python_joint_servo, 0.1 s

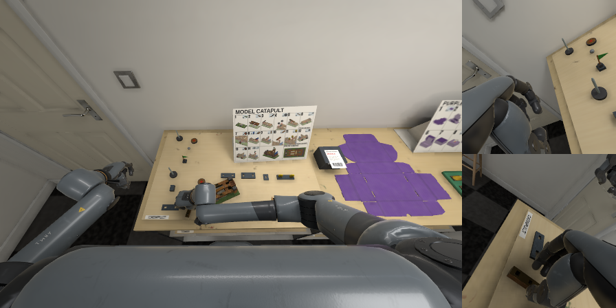R joints 32 12 -88 89 20 -42 18, 316 196 49, 1 0 -100, 21 98 0, 24, tips 17 27 124, 25 68 125, 6 67 125, -13 40 66. L joints -37 57 -1 127 19 -50 49, 393 421 183, 0 0 -100, -96 -26 0, 10, tips 17 -28 108, 26 -65 109, 6 -44 75, -13 -40 66. Torso joints 870. Base. Head 0 56. Camera 121 0 773, 56 0 -83, 0 -100 0
right.servo_j([0.563, 0.209, -1.530, 1.550, 0.356, -0.726, 0.319])
right.gripper.move(0.024)
right.move_thumb(0.017, 0.027, 0.124)
right.move_index(0.025, 0.068, 0.125)
right.move_middle(0.006, 0.067, 0.125)
right.move_ring(-0.013, 0.040, 0.066)
left.servo_j([-0.638, 0.989, -0.010, 2.222, 0.334, -0.870, 0.847])
left.gripper.move(0.010)
left.move_thumb(0.017, -0.028, 0.108)
left.move_index(0.026, -0.065, 0.109)
left.move_middle(0.006, -0.044, 0.075)
left.move_ring(-0.013, -0.040, 0.066)
torso.move(0.870)
base.move(0.000, 0.000, 0.000)
head.move(-0.001, 0.976)

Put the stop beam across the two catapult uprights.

right.servo_j([0.548, 0.194, -1.533, 1.498, 0.354, -0.684, 0.312])
right.gripper.move(0.025)
right.move_thumb(0.017, 0.026, 0.124)
right.move_middle(0.006, 0.068, 0.125)
right.move_ring(-0.013, 0.041, 0.066)
left.gripper.move(0.011)
left.move_thumb(0.017, -0.027, 0.108)
left.move_middle(0.006, -0.043, 0.074)
left.move_ring(-0.013, -0.041, 0.067)
